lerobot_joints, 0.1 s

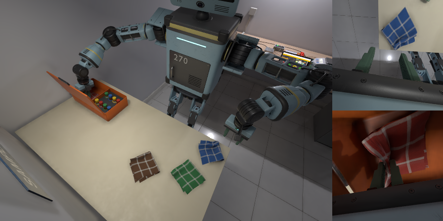R joints 72 66 -92 65 91 -57 89, 452 -580 45, 12 -1 -99, -99 -1 -12, 13. L joints 120 76 -122 120 -88 83 32, 336 390 221, -7 2 -100, -18 -98 -1, 54. Torso joints 518. Base. Camera 850 306 831, -58 -33 -74, -54 84 6
{"right_j1.pos": 72.3, "right_j2.pos": 65.5, "right_j3.pos": -91.9, "right_j4.pos": 64.6, "right_j5.pos": 90.7, "right_j6.pos": -56.6, "right_j7.pos": 88.6, "right_grip.pos": 12, "left_j1.pos": 120.5, "left_j2.pos": 75.5, "left_j3.pos": -122.0, "left_j4.pos": 120.0, "left_j5.pos": -88.1, "left_j6.pos": 82.7, "left_j7.pos": 32.3, "left_grip.pos": 49, "t1.pos": 518.1, "forward.pos": 0.0, "left.pos": 0.0, "turn_left.pos": 0.0}

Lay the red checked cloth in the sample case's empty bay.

{"right_j1.pos": 72.3, "right_j2.pos": 65.5, "right_j3.pos": -91.9, "right_j4.pos": 64.6, "right_j5.pos": 90.7, "right_j6.pos": -56.6, "right_j7.pos": 88.7, "right_grip.pos": 23, "left_j1.pos": 120.5, "left_j2.pos": 75.5, "left_j3.pos": -122.0, "left_j4.pos": 120.0, "left_j5.pos": -88.1, "left_j6.pos": 82.7, "left_j7.pos": 32.3, "left_grip.pos": 49, "t1.pos": 518.1, "forward.pos": 0.1, "left.pos": 0.1, "turn_left.pos": 0.0}
